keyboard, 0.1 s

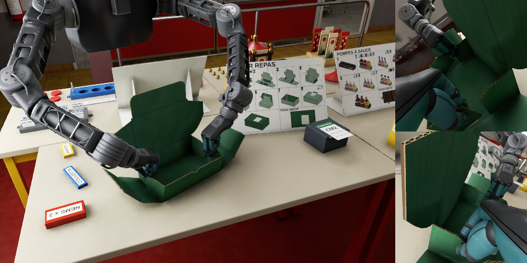R -186 615 777, -10 96 25, 77 -8 63, 0, tips 10 42 123, 18 53 126, 1 54 125, -10 36 65. L 31 614 884, -3 100 -4, 79 4 62, 0, tips 13 -39 124, 23 -51 126, 2 -52 123, -10 -40 60. Base. Camera 1474, -1 51 86, 100 3 0

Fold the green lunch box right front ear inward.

R> a1 s1 L> a1 f2 w1
